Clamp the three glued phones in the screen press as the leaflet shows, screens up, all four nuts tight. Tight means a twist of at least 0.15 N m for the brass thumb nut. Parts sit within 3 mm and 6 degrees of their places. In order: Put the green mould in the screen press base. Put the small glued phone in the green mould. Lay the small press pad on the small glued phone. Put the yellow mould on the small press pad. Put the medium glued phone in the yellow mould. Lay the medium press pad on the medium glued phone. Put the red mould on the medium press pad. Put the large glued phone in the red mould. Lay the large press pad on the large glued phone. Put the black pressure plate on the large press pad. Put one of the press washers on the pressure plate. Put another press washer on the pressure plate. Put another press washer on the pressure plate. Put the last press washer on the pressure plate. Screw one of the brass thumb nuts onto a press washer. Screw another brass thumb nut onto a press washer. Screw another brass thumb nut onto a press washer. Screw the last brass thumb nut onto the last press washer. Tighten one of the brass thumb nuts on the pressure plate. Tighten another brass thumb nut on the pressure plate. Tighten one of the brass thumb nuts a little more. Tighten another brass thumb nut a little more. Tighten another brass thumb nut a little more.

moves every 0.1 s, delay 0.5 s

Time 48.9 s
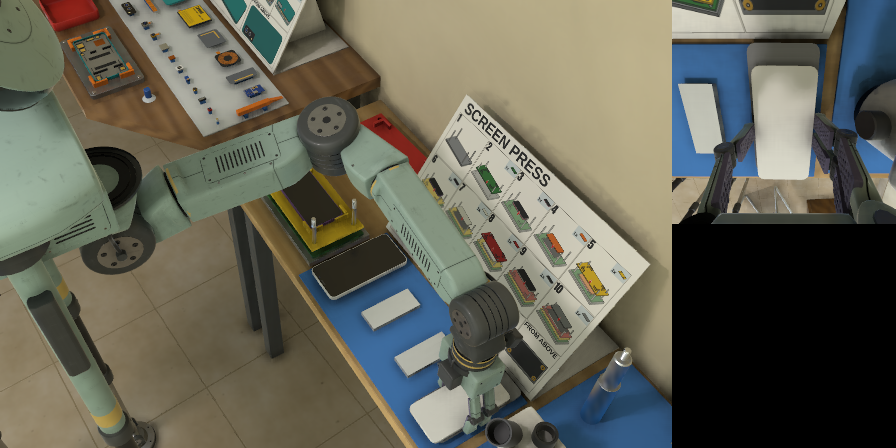C549 R546763386500600500549500413070e498694462

R484464527500512500500
R479462536500515500500
R476466540500517501500
R475470543500518502500
R474472544500519501500e471494539
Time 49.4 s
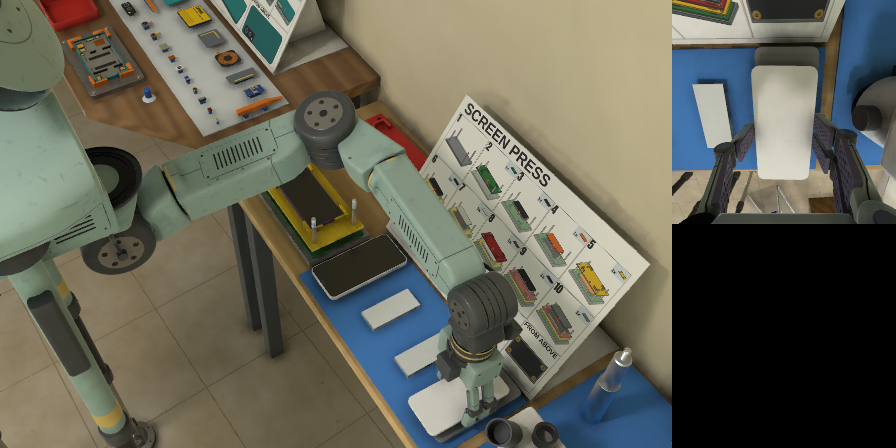C549 R544756389500600500545500411070e496690465

R473475545501520501500e469497538
R472478546501520501500e467499537
R472480546501520501500
R473482545500520501500
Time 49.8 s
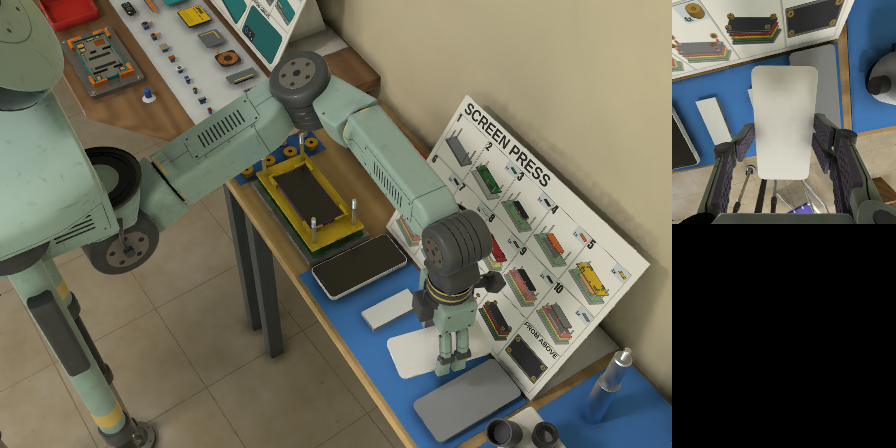C549 R535741405501600499522499403070e485683481

R473484545500520501500
R473486545500520501500
R473489545501520501500
R473491546501520501500e455501524
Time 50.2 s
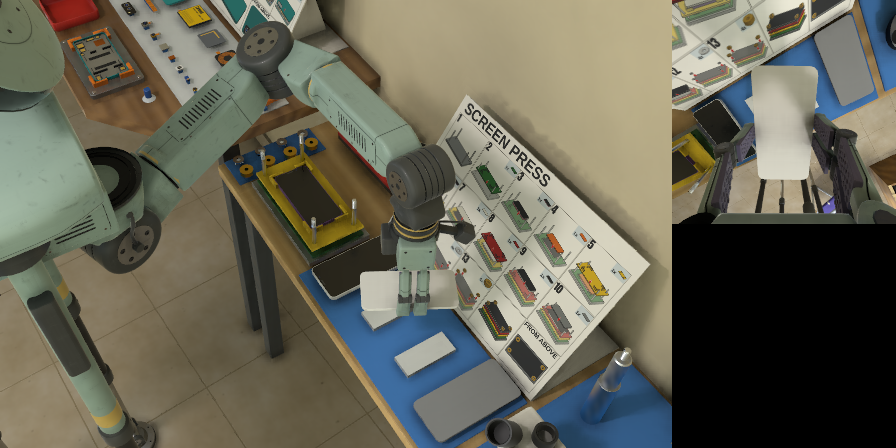C549 R524731425501600500494500400070e472682498

R473493546501520501500e452499521
R473495547500520501500e448496518
R473500546500520501500e450503516
R473504546500519501500e448501512
